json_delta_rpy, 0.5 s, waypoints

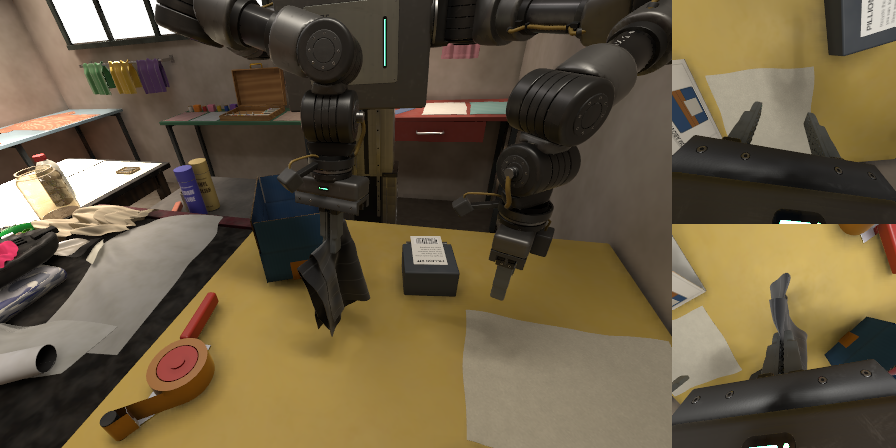R 541 19 1045, 16 -5 -99, -28 -96 0, 3. L 516 309 971, -1 0 -100, -91 41 1, 60. Base. Camera 957 141 1366, -81 -22 -54, -20 98 -8

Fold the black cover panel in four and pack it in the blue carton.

{"right": {"position": {"x": -27.2, "y": -23.7, "z": 33.9}, "rotation": {"roll": -0.1, "pitch": 0.3, "yaw": -6.6}, "grip": 0.01}, "left": {"position": {"x": -0.3, "y": 0.0, "z": -0.1}}}
